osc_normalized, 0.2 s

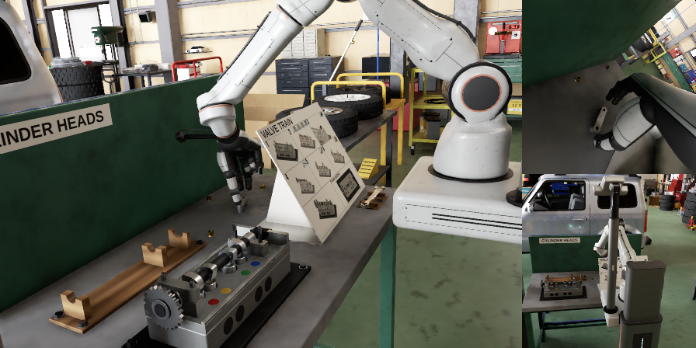R 649 15 52, -13 -5 -99, 36 -93 0, 94, tips 21 9 176, 33 124 178, 9 124 178, -14 57 93, -31 56 84. Base. Camera -13 1051 476, 47 -83 -29, -88 -48 -6

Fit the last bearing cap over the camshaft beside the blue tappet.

[-0.001, 0.000, 0.002, 0.003, 0.004, -0.002, -0.39, 0.000, 0.000, 0.000, 0.000, 0.000, 0.000, 0.000, 0.000, 0.000, 0.000, 0.000, 0.000, 0.000, 0.000, 0.000, 0.000, 0.000, 0.000]
